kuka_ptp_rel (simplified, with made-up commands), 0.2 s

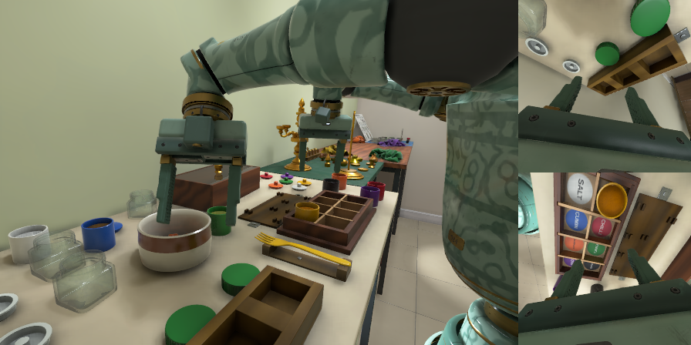R joints 113 19 -96 105 136 -114 25, 441 -62 140, 2 -13 -99, 99 13 0, 72. L joints 106 26 -97 67 133 -143 14, 595 290 138, -9 49 -87, -98 -18 0, 72. Torso joints 273. Base. Camera 464 578 265, 19 -96 -22, -98 -20 3

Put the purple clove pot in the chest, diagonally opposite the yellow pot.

R: PTP_REL {A1 -1.79, A2 5.41, A3 2.38, A4 3.56, A5 -2.26, A6 3.48, A7 -0.34}
L: PTP_REL {A1 -0.04, A2 0.05, A3 0.05, A4 -0.02, A5 -0.07, A6 0.03, A7 -0.08}
